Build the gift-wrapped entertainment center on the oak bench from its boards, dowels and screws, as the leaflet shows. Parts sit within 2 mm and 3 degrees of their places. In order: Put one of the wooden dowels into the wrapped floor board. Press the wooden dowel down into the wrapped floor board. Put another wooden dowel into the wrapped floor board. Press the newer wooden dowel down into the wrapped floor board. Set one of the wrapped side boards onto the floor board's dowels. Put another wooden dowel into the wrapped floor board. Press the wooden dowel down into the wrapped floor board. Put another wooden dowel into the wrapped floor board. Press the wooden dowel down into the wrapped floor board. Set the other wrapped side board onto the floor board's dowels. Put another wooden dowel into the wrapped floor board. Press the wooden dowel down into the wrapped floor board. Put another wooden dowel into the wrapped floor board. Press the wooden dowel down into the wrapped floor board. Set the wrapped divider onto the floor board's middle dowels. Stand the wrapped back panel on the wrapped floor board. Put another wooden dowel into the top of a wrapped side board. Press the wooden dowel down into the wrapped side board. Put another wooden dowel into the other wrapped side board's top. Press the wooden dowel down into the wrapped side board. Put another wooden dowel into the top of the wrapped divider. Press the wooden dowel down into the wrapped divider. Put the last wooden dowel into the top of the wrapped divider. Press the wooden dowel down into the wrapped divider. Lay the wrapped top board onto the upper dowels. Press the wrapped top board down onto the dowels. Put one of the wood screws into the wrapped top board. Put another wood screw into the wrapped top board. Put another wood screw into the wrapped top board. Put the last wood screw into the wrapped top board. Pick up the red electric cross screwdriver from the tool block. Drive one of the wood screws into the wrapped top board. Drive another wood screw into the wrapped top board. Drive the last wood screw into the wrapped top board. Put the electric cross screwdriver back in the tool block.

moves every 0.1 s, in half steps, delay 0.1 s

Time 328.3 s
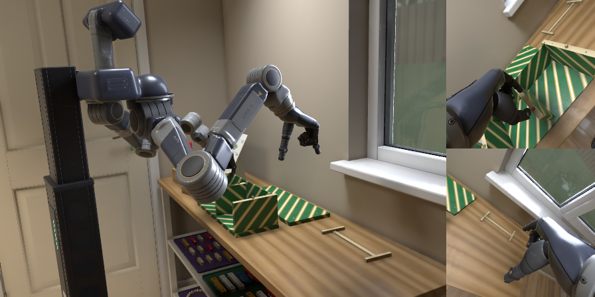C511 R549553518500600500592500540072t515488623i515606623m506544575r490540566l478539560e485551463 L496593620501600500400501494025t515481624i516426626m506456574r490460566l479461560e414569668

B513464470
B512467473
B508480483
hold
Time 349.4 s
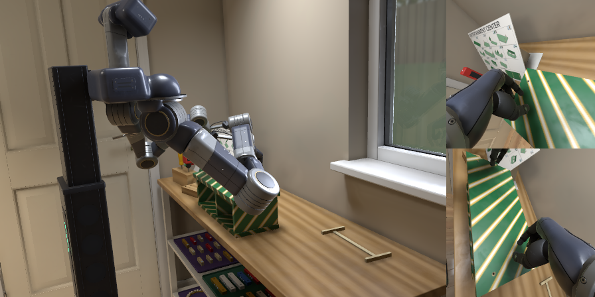C511 R515589589500600500528500596007t515531625i515562625m506544574r490540566l479539560e516571493 L486589658500600499472499404017t515475626i515430627m506456574r490460566l479461559e414577656

Lt501533497i501471496
hold
Lt500509498i501493498
hold
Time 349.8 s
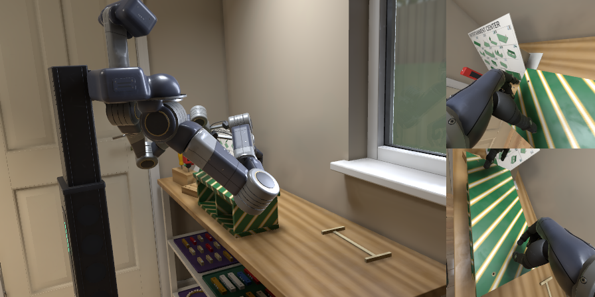C511 R515589589500600500528500596007t515531625i515562625m506544574r490540566l479539560e516571493 L486589658500600499472499404069t515511623i515397625m506456574r490460566l479461559e414577656

hold
R505490485500502500500 L499506506500510500500t500492501i500509501
R512480471502504500500e498492474 L497514513500520500500t500489501i500512501
R516474465504504501500 L494512518500524500500t500486500i500512501
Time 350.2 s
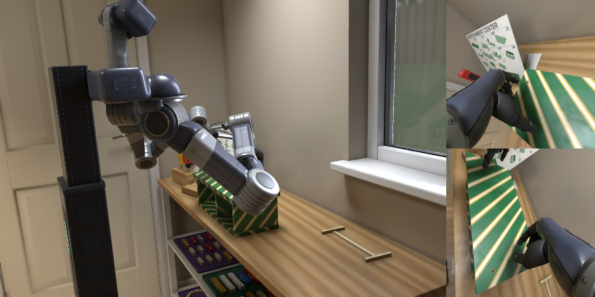C511 R516588587500600500529500596007t515531625i515562625m506544574r490540566l479539560e516571493 L486590660500600499467499406064t515508624i515401625m506456574r490460566l479461559e413577656

R516474463504504501500 L494508520502524500500t500488495i500513490
R516476463502506501500 L493508524501522498500t500488488i500513485
R516478463500508502500 L492508527500522498500t501488484i501511484
R515478461500508502500 L490504529500524500500t501490487i501509491
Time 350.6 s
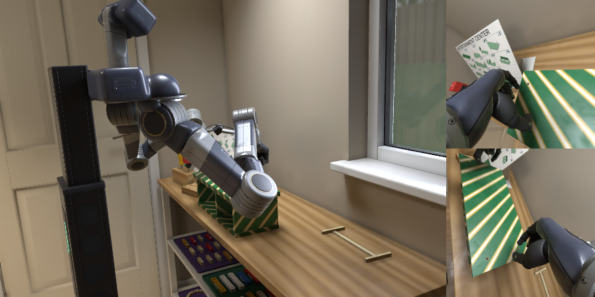C511 R520583579499600503533497594007t515531625i515562625m506544574r490540566l479539560e514570486 L485593665500600500451500413037t515490616i515420613m506456574r490460566l479461559e404578654

R515478461502506500500 L491502531500524500500t501487493i501510497
R514478462502506500500 L489504531500522500500i501510499e463490501
R514478462500508502500 L487504532500522498500t501489500i501505500e463490501
R514478462500510502500 L487504532500522498500t501493500i501505500
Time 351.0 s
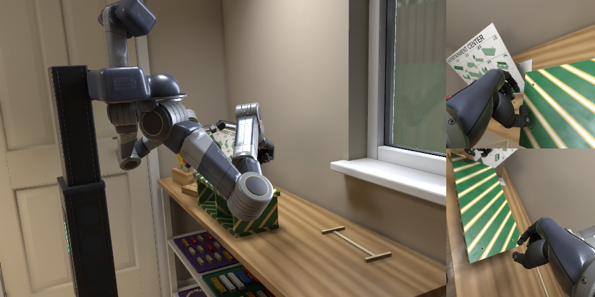C511 R524578571499600505538496592007t515531625i515562625m506544574r490540566l479539560e511570480 L483594672500600499436499423018t517476607i517431608m506456574r490460566l479461559e396577654

R514478462500510500500 L487506534502522500500t501495500i501504500
R514478462500508500500e494486475 L487508534502522500500t499504499i500505499r500500499
R514480462500508500500 L487508534500522498500t500493495i502514493m500500497r500500498l500500498
R514480462498510500500 L487510534500524498500t500499500i500501500m500500501r499500500l501500500
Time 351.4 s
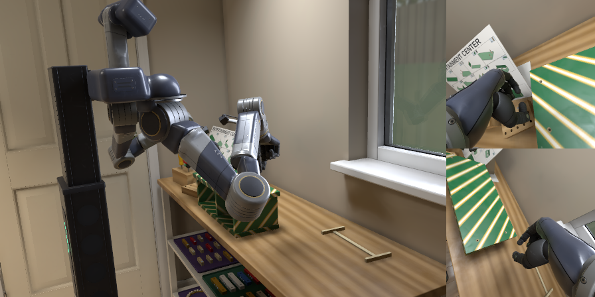C511 R527573563498600505545496589007t515531625i515562625m506544574r490540566l479539560e509568474 L480596679500600500424500435011t517473606i518437607m506456574r490460566l479461559e389575653

R512478464498510500500 L487514534500524500500m500500501l500500501
R512478464500510500500 L487516532500522500500t500502502r500500501l500500501
R512478464498512500500 L487518532502522500500
R512478464498512500500 L487522530502524500500
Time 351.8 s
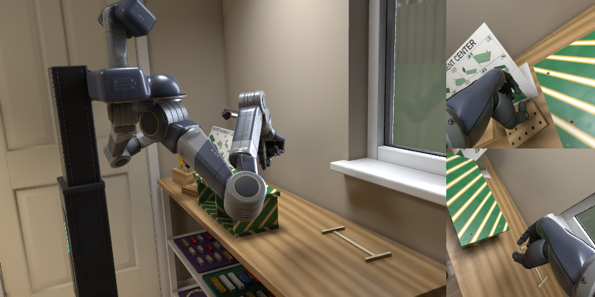C511 R530569555499600505552497585007t515531625i515562625m506544574r490540566l479539560e508566470 L478599687500600499413500450008t517470606i518437608m506456574r490460566l479461560e385573653

R510478465498510500500 L487526530500522500500e488490503
R511478467498512500500 L488530529500522498500
R511476467498512500500 L488534528500524498500
R509476467498512500500 L488536526500524500500
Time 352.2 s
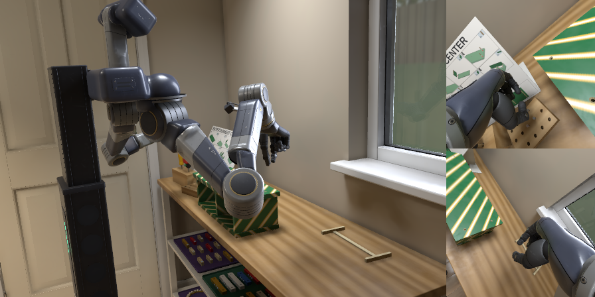C511 R533564548499600503559498580007t515531625i515562625m506544574r490540566l479539560e507563467 L476605694500600499406500466008t517470606i518437608m506456574r490460566l479461560e382572654

R509476469498512499500 L490538525502522500500
R508476471498512499500 L491544523502522500500
R507476470498514500500e502474483 L492548520500522500500
R509472469496516499500e505468478 L492548518500522500500
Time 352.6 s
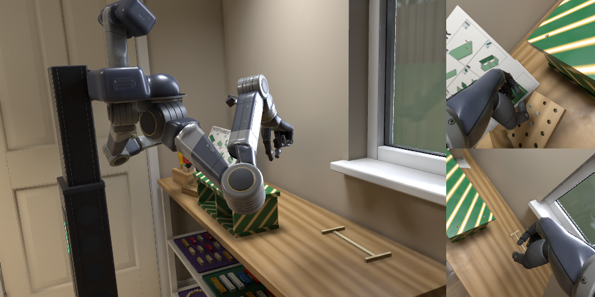C511 R535558541499600502567499574007t515531625i515562625m506544574r490540566l479539560e507560464 L474615699500600499401500483008t517470606i518437608m506456574r490460566l479461560e384572654

R507472470496514499500e503462479 L494544516502518500500
R504482481498508500500e500474484 L496534509502510500500
R500494492500504500500 L498520500
L498510499
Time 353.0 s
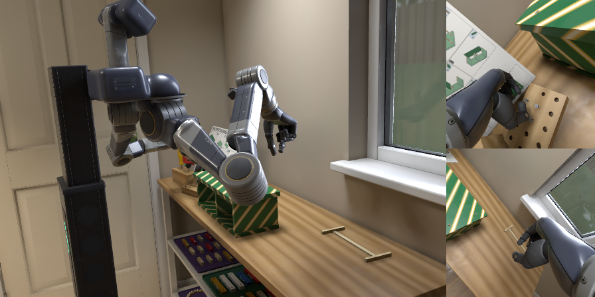C511 R536554536500600500573500568007t515531625i515562625m506544574r490540566l479539560e508553459 L473624702500600500400500494008t517470606i518437608m506456574r490460566l479461560e387573655

L498502499500500500500
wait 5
L500498498
hold
hold
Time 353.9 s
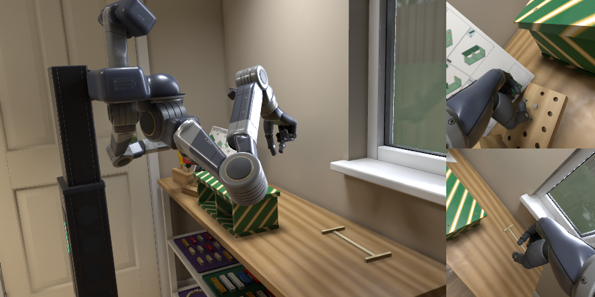C511 R536554536500600500573500568007t515531625i515562625m506544574r490540566l479539560e507553459 L473624702500600500400500494008t517470606i518437608m506456574r490460566l479461560e387573654

L500510500
L500522502
L498522500
L498514499
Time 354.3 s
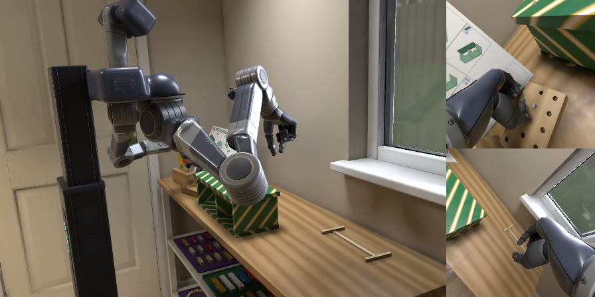C511 R536554536500600500573500568007t515531625i515562625m506544574r490540566l479539560e507553459 L473628703500600499400500494008t517470606i518437608m506456574r490460566l479461560e388574654

L500506498
hold
hold
Lt500496500i500504500
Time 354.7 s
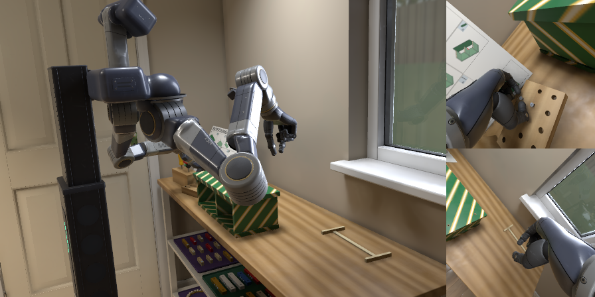C511 R536554536500600500573500568007t515531625i515562625m506544574r490540566l479539560e507553459 L473629702500600500400500494008t517470606i518437608m506456574r490460566l479461560e388575654

Lt500495500i500505500
hold
Li500505500
Lt500498500i500505500
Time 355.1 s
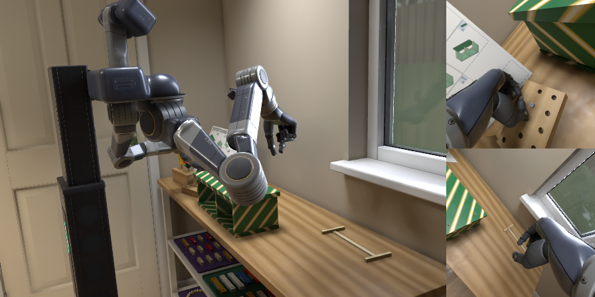C511 R536554536500600500573500568007t515531625i515562625m506544574r490540566l479539560e507553459 L473629702500600500400500494001t517465606i518441608m506457574r490460566l479461560e388575654

Li501505500
Lt500498500i501505500
Lt500501499i500501499
Lt501498498i501503498m500500497r500499498l500500498
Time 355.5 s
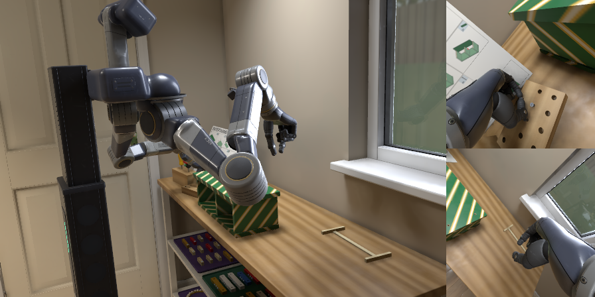C511 R536554536500600500573500568007t515531625i515562625m506544574r490540566l479539560e507553459 L473629702500600500400500494000t517464607i519446609m506457574r490460566l479461560e388575654

Lr500500497l501500497
Lt501496498i501504498m500500497r500500497
Lt500497499m500500497r500500497l501499497
Lm500500497r500500497
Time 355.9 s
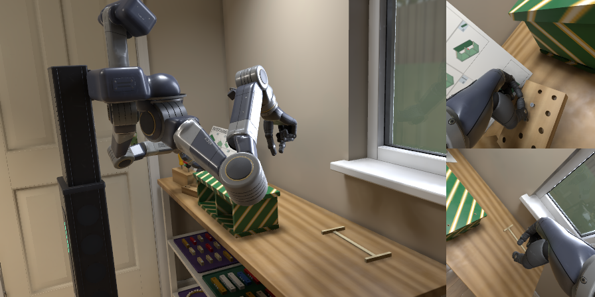C511 R536554536500600500573500568007t515531625i515562625m506544574r490540566l479539560e507553459 L473629702500600500400500494000t518464605i520447607m506456571r490460563l479461557e388575654

Li500503499m500500497r500500497l500500498
Lm500500497r500500497l500500498
hold
L498494500t501497499m500500497r499499498
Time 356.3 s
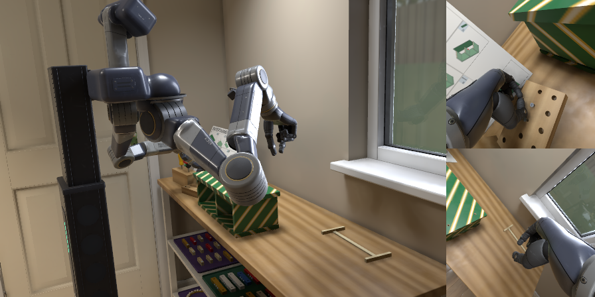C511 R536554536500600500573500568007t515531625i515562625m506544574r490540566l479539560e507553459 L473629702500600500400500494000t517464606i519447607m506456567r491460559l479460554e388575654

L498488500m500499498l500499499
L498482500e494488510
L498476499e494488510
L500468498r500498499
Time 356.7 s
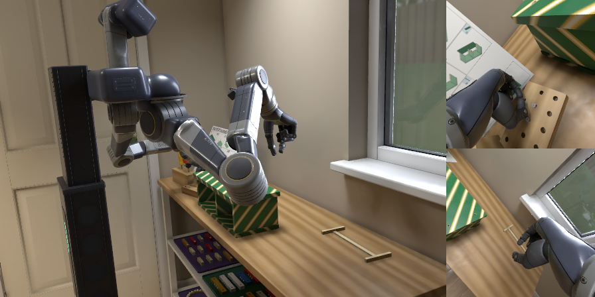C511 R536554536500600500573500568007t515531625i515562625m506544574r490540566l479539560e508553459 L473626703500600500400500494000t518464606i519447608m506455565r490459558l478459553e388574654

L501460496
L511438479
L523416460
L531410449e497470523
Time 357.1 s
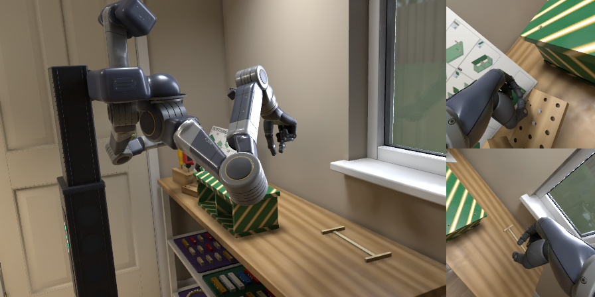C511 R536554536500600500573500568007t515531625i515562625m506544574r490540566l479539560e508553459 L475615700500600500400500494000t518464606i519447608m506455565r490457557l478459552e386571656

L537414448
L540422445499500502500
L542426445
L548432441
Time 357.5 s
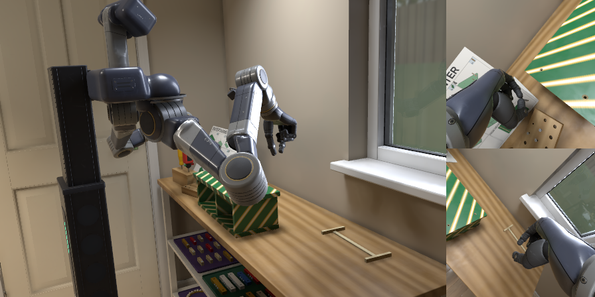C511 R536554536500600500573500568007t515531625i515562625m506544574r490540566l479539560e508553459 L483597688499600500400499494000t518464606i519447608m506455565r490457557l478459552e387565661

L553442436e538472528
L556472431e542482521
L552502434e542500511
L532518460
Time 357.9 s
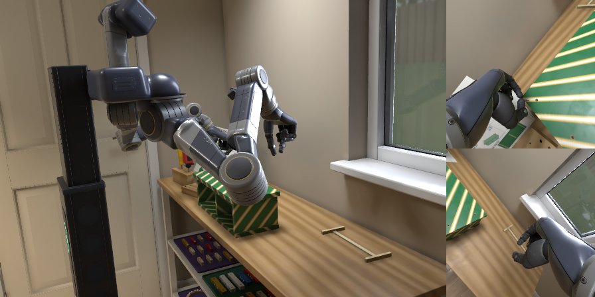C511 R536554536500600500573500568007t515531625i515562625m506544574r490540566l479539560e507553459 L495588674499600500400499494000t518464606i519447608m506455565r490457557l478459552e395560667

L509522486
L498514499502500500500
hold
hold
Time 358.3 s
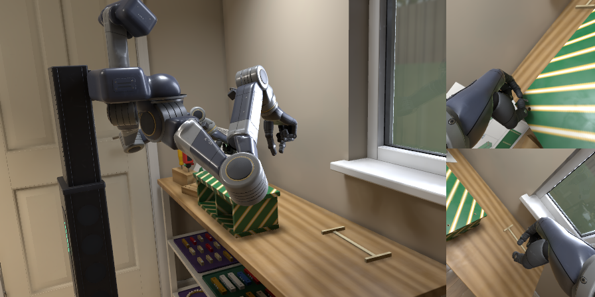C511 R536554536500600500573500568007t515531625i515562625m506544574r490540566l479539560e508553459 L498591671499600500400499494000t518464606i519447608m506455565r490457557l478459552e398562666

hold
L485500508498500499500
L473502517496500499500
L478506511
